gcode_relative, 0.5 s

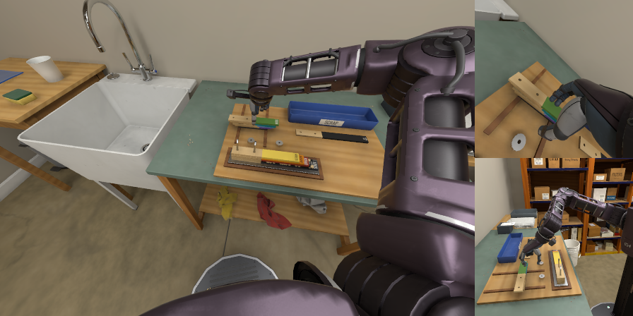R 571 -157 955, 1 0 -100, 94 -33 1, 46, tips 13 10 104, 20 68 106, 5 68 105, -9 34 52, -19 33 48. Base. Camera 126 -16 1305, 61 -11 -79, -18 -98 0

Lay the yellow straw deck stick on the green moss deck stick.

G91 G1 X-103.9 Y3.7 Z19.6 A0.0 B0.0 C0.0 S45.5
M100 (ring) 0.1 0.0 2.9
M100 (little) 0.9 0.0 0.8
